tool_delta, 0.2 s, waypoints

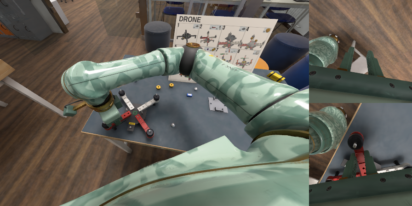R -151 377 164, 0 100 0, -59 0 81, 19. L -606 316 77, 0 100 0, -37 0 93, 31. Base. Head -20 57. Camera 438, 0 84 54, 100 0 0

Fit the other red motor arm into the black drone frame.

R500500510500500500490 L500500499500499501500 B500500500
